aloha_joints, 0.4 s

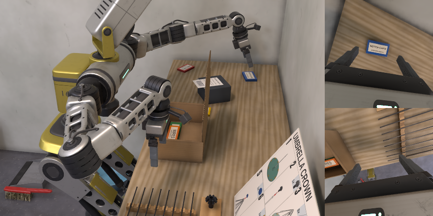R joints 94 74 -72 137 -73 104 -115, 285 -260 143, 0 0 -100, 0 -100 0, 110. L joints 82 63 -65 44 78 -79 -9, 528 614 94, 33 7 -94, 22 -98 1, 110. Torso joints 230. Base. Camera 507 -1248 858, -18 85 -49, 98 20 -1
[1.424, 1.106, -1.143, 0.773, 1.368, -1.386, -0.149, 1.00, 1.632, 1.296, -1.252, 2.387, -1.278, 1.814, -2.012, 1.00, 0.230, 0.000, 0.000, 0.000]

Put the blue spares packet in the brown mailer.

[1.412, 1.090, -1.144, 0.746, 1.362, -1.366, -0.155, 1.00, 1.632, 1.296, -1.252, 2.386, -1.278, 1.814, -2.012, 1.00, 0.230, 0.000, 0.000, 0.000]
